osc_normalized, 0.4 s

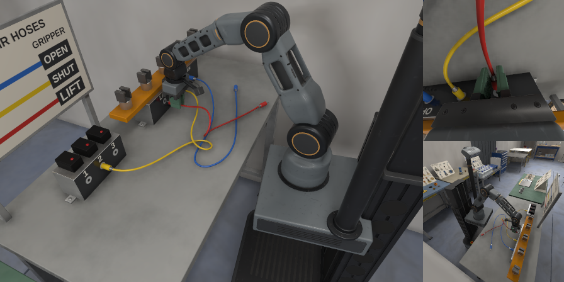R 527 -133 906, 7 -1 -100, 14 99 0, 14. Base. Camera 122 696 1551, 24 -70 -68, -96 -29 -4

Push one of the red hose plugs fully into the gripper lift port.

[0.031, 0.001, -0.003, 0.000, 0.000, 0.000, 0.99, 0.000, 0.000, 0.000]
